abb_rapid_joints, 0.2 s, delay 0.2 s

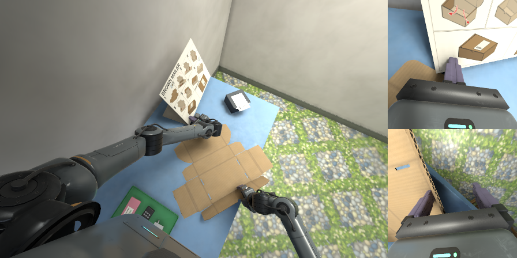R joints 9 45 -47 103 -64 -50 -32, 301 -231 812, 4 4 -100, -58 -81 -6, 94. L joints 40 5 -74 41 -1 -93 -49, 550 240 836, 19 81 -56, 98 -22 1, 0. Torso joints 566. Base. Camera 210 28 1674, 32 18 -93, 49 -87 0
T_ROB_R: MoveAbsJ [8.6,44.8,-46.7,103.3,-63.5,-49.6,-31.9], vmax, fine, tool0;
T_ROB_R: g_MoveTo 94.0;
T_ROB_L: MoveAbsJ [39.8,5.5,-73.7,41.3,-1.3,-92.7,-48.6], vmax, fine, tool0;
T_ROB_L: g_MoveTo 0.0;
Set_torso [566.3];
Set_base [0.0,0.0,0.0];

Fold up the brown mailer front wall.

T_ROB_R: MoveAbsJ [9.0,43.6,-47.6,100.8,-67.0,-51.8,-29.4], vmax, fine, tool0;
T_ROB_L: MoveAbsJ [39.3,6.5,-73.8,42.0,-1.3,-92.2,-48.4], vmax, fine, tool0;
T_ROB_L: g_MoveTo 0.2;
Set_torso [565.2];
